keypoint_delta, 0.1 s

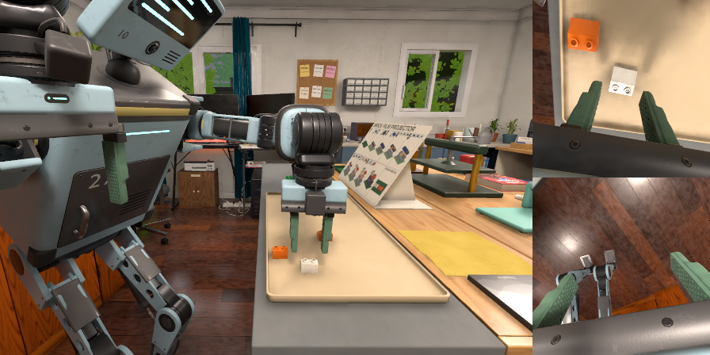R -203 95 243, 0 100 1, -41 0 -91, 110. L 83 239 440, -1 100 0, 100 1 -5, 45. Base. Camera 1097, 0 24 97, 100 -1 0

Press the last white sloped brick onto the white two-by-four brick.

R500500500 L501507501500500499500500499
